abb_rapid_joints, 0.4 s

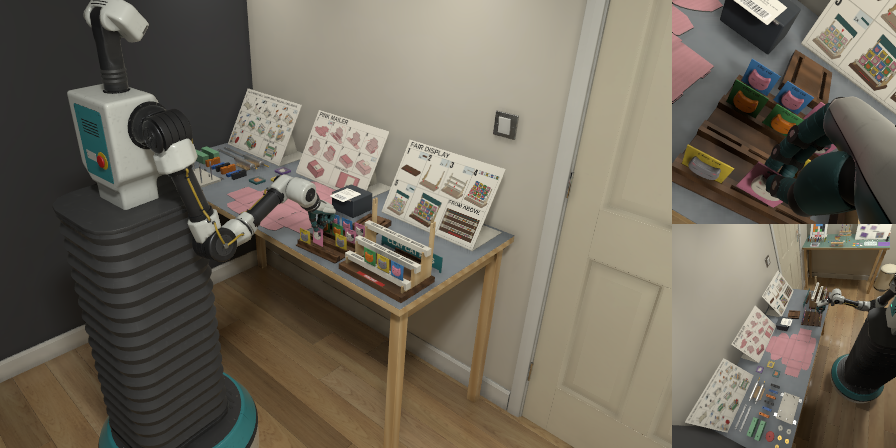R joints 4 13 106 18 -69 6, 478 -265 900, 5 14 -99, 100 0 5, 0, tips 15 40 125, 23 53 126, 7 52 126, -9 40 60, -21 40 54. Torso joints 445. Base. Camera -744 -1406 1798, 67 58 -47, 66 -76 0
MoveAbsJ [4.1,12.8,105.8,17.7,-68.9,5.8], vmax, fine, tool0;
g_MoveTo 0.0;
Set_thumb [15.3,39.9,124.6];
Set_index [23.5,53.0,125.5];
Set_middle [6.8,51.5,125.6];
Set_ring [-9.4,39.7,59.6];
Set_little [-21.1,39.7,53.8];
Set_torso [444.5];
Set_base [0.0,0.0,0.0];

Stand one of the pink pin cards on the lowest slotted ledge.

MoveAbsJ [3.7,20.5,105.8,23.0,-67.4,7.9], vmax, fine, tool0;
g_MoveTo 0.3;
Set_thumb [16.3,50.9,120.6];
Set_index [22.5,48.0,123.5];
Set_middle [5.7,46.0,123.1];
Set_ring [-9.8,41.1,57.1];
Set_little [-21.4,41.2,51.2];
Set_base [0.0,0.2,0.0];
